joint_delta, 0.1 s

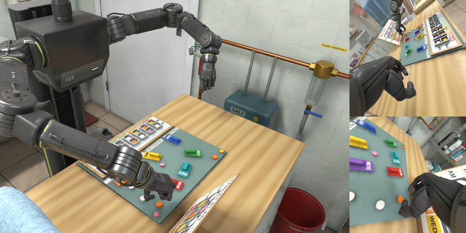R joints 91 34 -112 65 128 -42 -48, 635 -164 44, -1 -1 -100, 50 87 -1, 15, tips 14 20 90, 14 59 92, 6 37 62, -8 34 56, -17 33 50. L joints 114 79 -119 106 118 -54 -44, 469 316 132, 0 0 -100, -50 87 0, 10, tips 15 -24 91, 15 -55 92, 5 -36 62, -8 -34 55, -18 -33 50. Torso joints 698. Base. Camera 967 -589 699, -47 68 -57, 80 60 5

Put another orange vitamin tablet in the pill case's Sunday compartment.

R484491507479503500485501t500500500i500499500m500500500r501500500l500500500 Lt500501500i500501500m500500500r500500500l500500500 B500500500
